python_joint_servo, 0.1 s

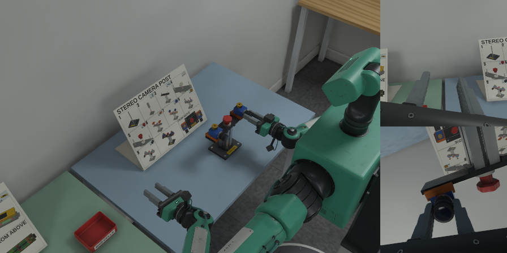R joints 15 49 -62 125 -57 -65 104, 523 -209 175, 100 1 0, -1 98 18, 30. L joints 34 87 -77 135 -51 -60 -75, 503 388 269, 100 1 0, 1 -96 -28, 44. Torso joints 718. Base. Camera -154 943 1444, 46 -53 -71, -75 -66 0
right.servo_j([0.258, 0.859, -1.078, 2.188, -0.992, -1.134, 1.819])
right.gripper.move(0.030)
left.servo_j([0.597, 1.514, -1.340, 2.355, -0.891, -1.055, -1.315])
left.gripper.move(0.044)
torso.move(0.718)
base.move(0.000, 0.000, 0.000)

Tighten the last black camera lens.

right.servo_j([0.252, 0.857, -1.072, 2.188, -0.992, -1.130, 1.850])
right.gripper.move(0.017)
